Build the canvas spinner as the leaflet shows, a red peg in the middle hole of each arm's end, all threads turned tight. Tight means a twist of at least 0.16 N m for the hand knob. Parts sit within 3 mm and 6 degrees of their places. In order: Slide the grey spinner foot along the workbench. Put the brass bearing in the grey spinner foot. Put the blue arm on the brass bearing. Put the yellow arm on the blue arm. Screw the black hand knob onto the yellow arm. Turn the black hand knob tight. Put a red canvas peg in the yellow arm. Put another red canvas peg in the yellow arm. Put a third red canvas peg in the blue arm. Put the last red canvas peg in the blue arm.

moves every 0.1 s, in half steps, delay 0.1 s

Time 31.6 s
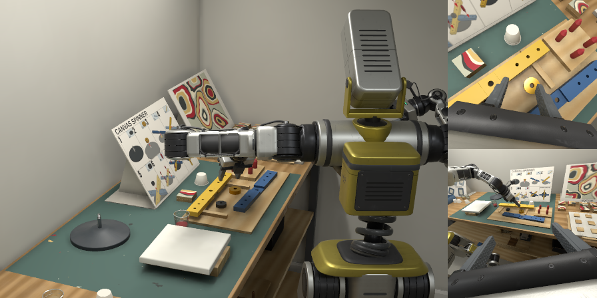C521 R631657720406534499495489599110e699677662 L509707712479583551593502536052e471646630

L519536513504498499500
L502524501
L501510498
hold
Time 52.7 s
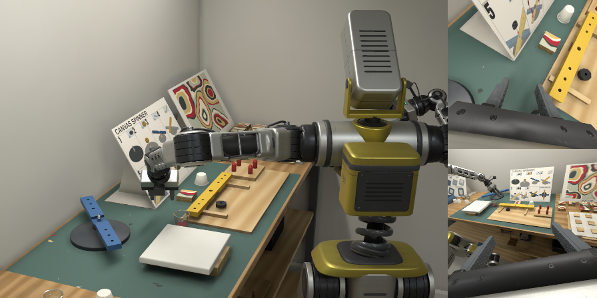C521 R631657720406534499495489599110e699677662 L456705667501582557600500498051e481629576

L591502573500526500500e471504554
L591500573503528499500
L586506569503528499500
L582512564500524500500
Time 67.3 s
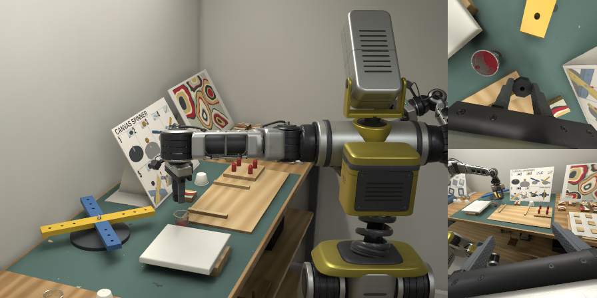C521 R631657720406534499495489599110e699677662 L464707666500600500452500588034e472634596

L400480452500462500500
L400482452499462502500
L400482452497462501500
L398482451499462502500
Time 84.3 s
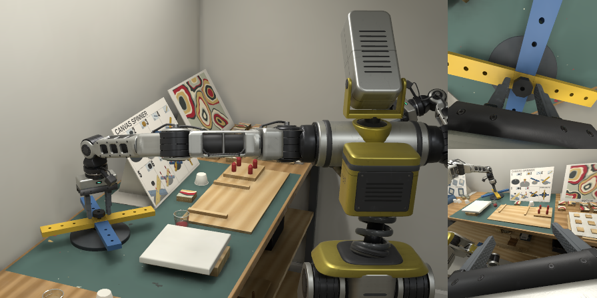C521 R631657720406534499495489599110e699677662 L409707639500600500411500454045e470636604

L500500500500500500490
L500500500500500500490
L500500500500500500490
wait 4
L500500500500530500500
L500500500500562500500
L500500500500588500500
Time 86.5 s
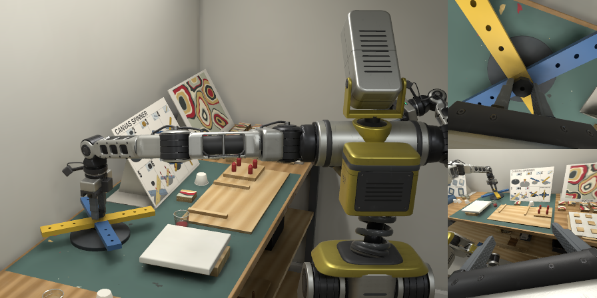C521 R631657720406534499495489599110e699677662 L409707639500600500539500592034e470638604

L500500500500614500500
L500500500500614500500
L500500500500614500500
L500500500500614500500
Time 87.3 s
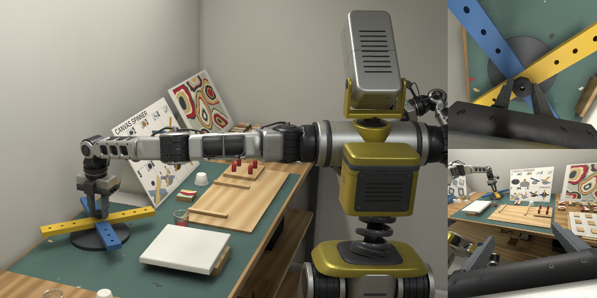C521 R630657720406534499495489599110e699677662 L409707639500600500588500453034e470639603

L500500500500614500500
L500500500500614500500e499506496
L500500500500610500500
L500500500500596500500
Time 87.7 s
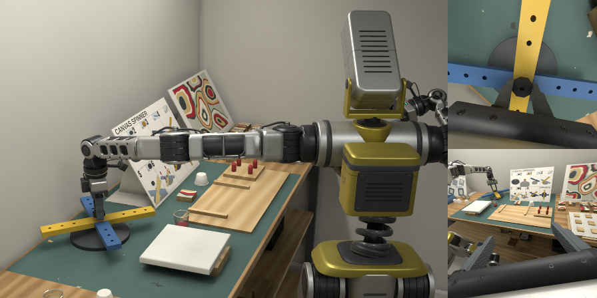C521 R631657720406534499495489599110e699677662 L409707639500600500524500403034e470639603

L500500500500576500500
L500500500500544500500
L500500500500516500500
hold
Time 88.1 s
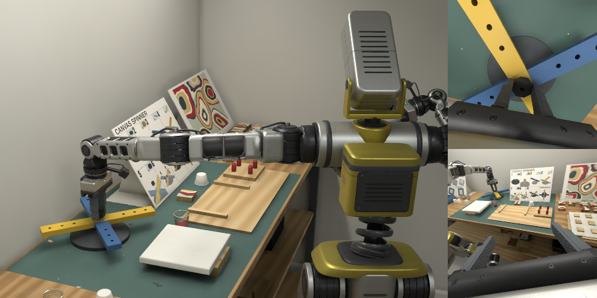C521 R631657720406534499495489599110e699677662 L409707639500600500470500404034e470639603

hold
L500500500500500500513
hold
hold
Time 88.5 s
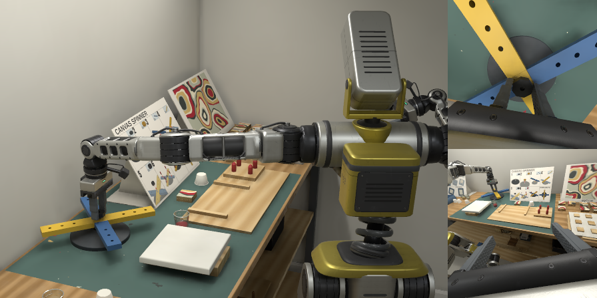C521 R631657720406534499495489599110e699677662 L409707639500600500469500405047e470639603

hold
L500500500500484500500
L500500500500456500500
L500500500500428500500
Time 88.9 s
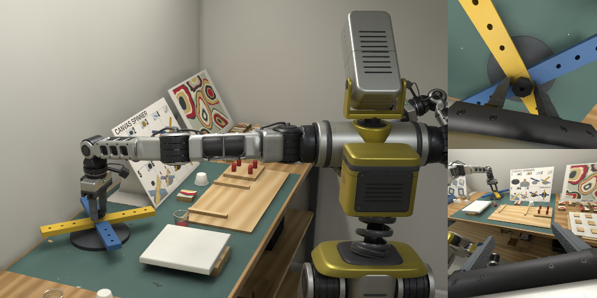C521 R631657720406534499495489599110e699677662 L409707639500600500477500403047e470639603

L500500500500406500500
L500500500500392500500e499502496
L500500500500386500500
L500500500500386500500
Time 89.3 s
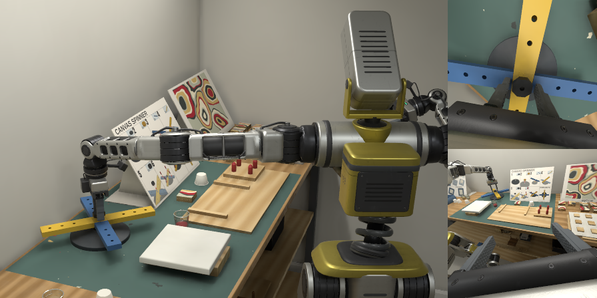C521 R631657720406534499495489599110e699677662 L409707639500600500546500411047e470639603

L500500500500388500500
L500500500500388500500
L500500500500386500500e499502497
L500500500500386500500
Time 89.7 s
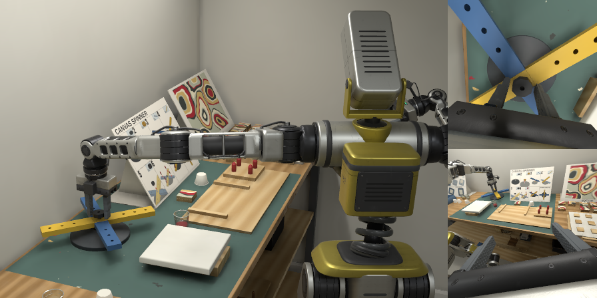C521 R631657720406534499495489599110e699677662 L409707639500600500596500473047e470638604

L500500500500386500500
L500500500500386500500
L499500502500388500500
L500500500500388500500e499504496
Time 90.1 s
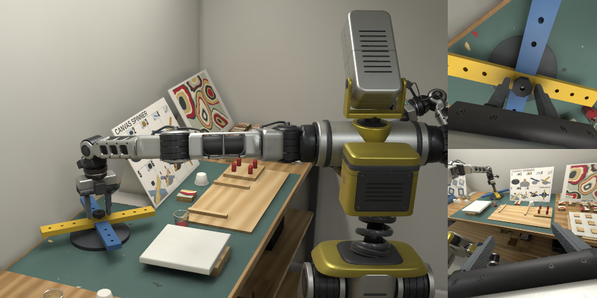C521 R631657720406534499495489599110e699677662 L409707639500600500584500554047e470638604

L500500500500386500500
L500500500500386500500
L500500500498386499500
L500500500500386500500
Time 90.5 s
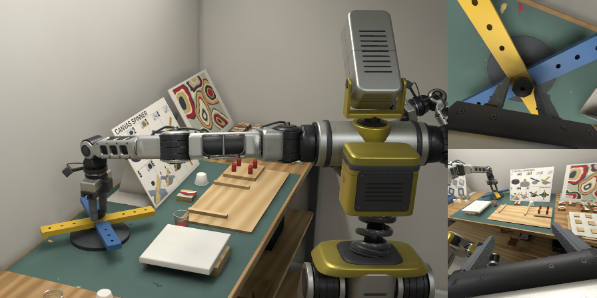C521 R631657720406534499495489599110e699677662 L409707639500600500518500598047e470638603

L500500500500388500500
L501500498500388500500e499502497
L500500500500386500500
L500500500500386500500
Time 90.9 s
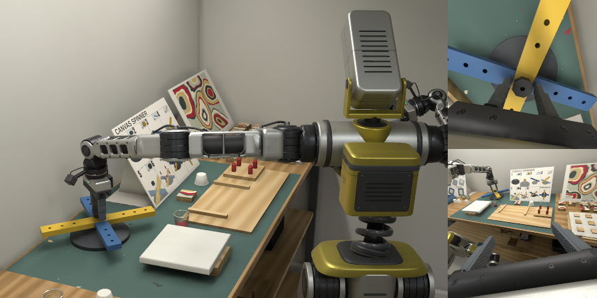C521 R631657720406534499495489599110e699677662 L409707639500600500439500580047e470637604

L500500500500386500500
L501500503500388500500
L500500500500388500500e501500498
L500500500500396500500
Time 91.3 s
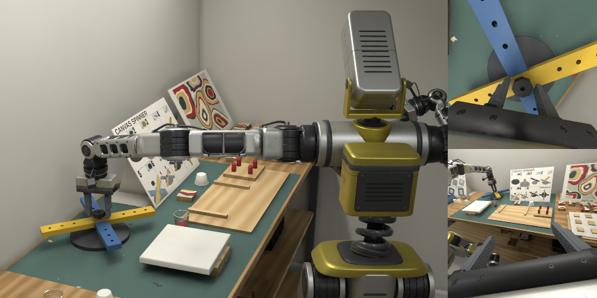C521 R631657720406534499495489599110e699677662 L409707639500600500400500509047e470636604

L500500500500412500500
L500500500500440500500
L500500500500472500500
hold
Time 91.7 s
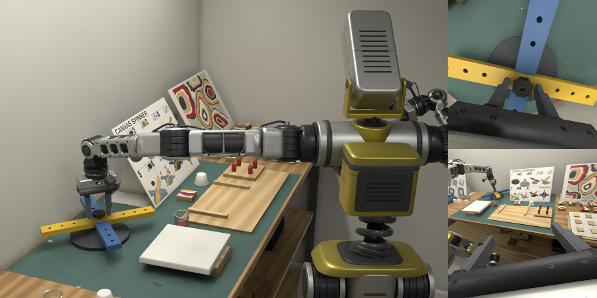C521 R631657720406534499495489599110e699677662 L409707639500600500411500455047e470636604

hold
L500500500500500500460
L500500500500500500460
L500500500500500500460
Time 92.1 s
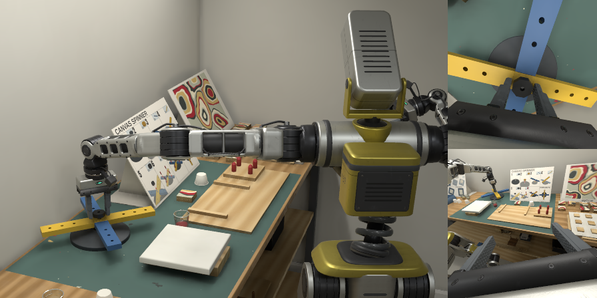C521 R631657720406534499495489599110e699677662 L409707639500600500411500454035e470636604

L500500500500500500490
L500500500500500500490
L500500500500500500490
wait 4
L500500500500530500500
L500500500500562500500
L500500500500588500500e499506497
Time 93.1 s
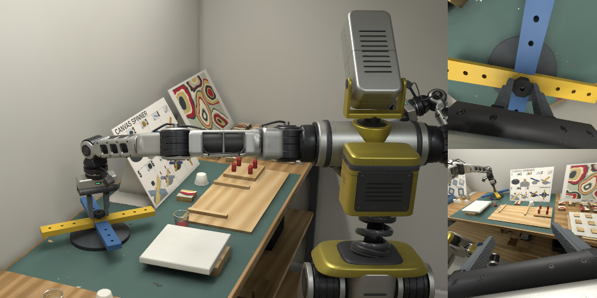C521 R631657720406534499495489599110e699677662 L409707639500600500405500468034e470636604

L500500500500602500500
L500500500500610500500
L500500500500614500500
L500500500500614500500
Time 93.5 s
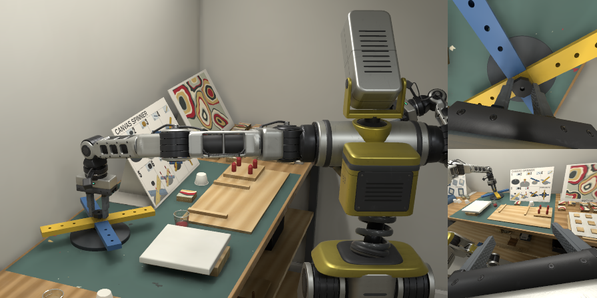C521 R631657720406534499495489599110e699677662 L409707639500600500409500541034e470637604

L502500501500614500500e499506497
L502500501500614500500
L502500501500614500500
L500500500500614500500
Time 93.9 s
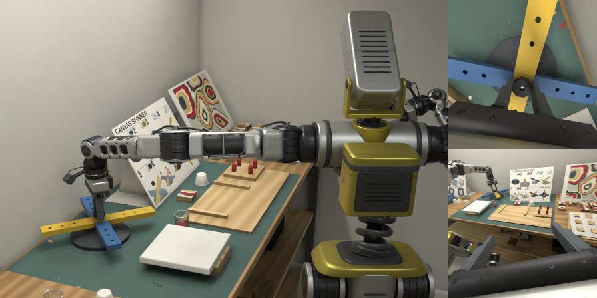C521 R630657720406534499495489599110e699677662 L409707639500600500469500595034e470637603

L500500500500614500500
L500500500500612500500e501504496
L502500501500612500500
L501500498500614500500
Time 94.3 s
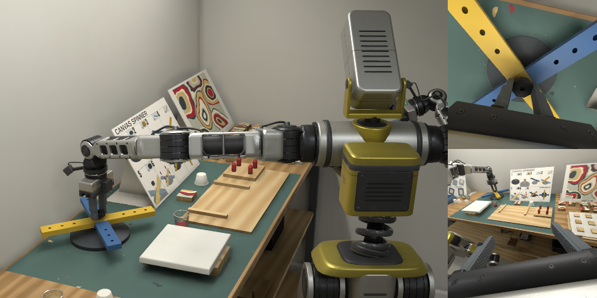C521 R630657720406534499495489599110e699677662 L409707639500600500548500588034e470638604

L501500498500614500500
L501500498500614500500
L500500500500614500500e501504496
L500500500500614500500
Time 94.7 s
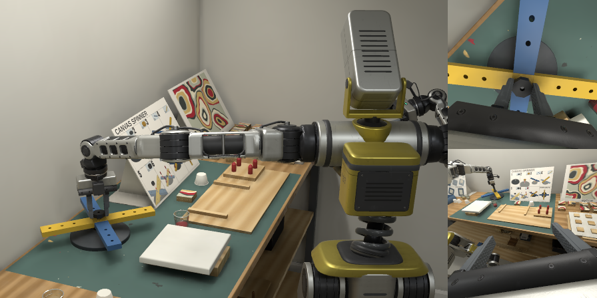C521 R630657720406534499495489599110e699677662 L409707639500600500597500523034e470638604

L500500500500614500500
L501500498500614500500
L501500498500612500500e501504492
L500500500500612500500
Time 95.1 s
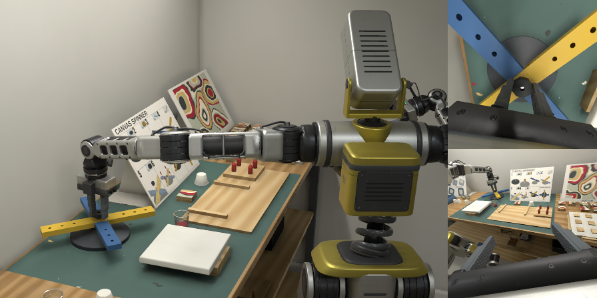C521 R631657720406534499495489599110e699677662 L409707639500600500582500443034e470638604

L500500500500614500500
L500500500500614500500
L500500500500610500500
L500500500500596500500e499504496
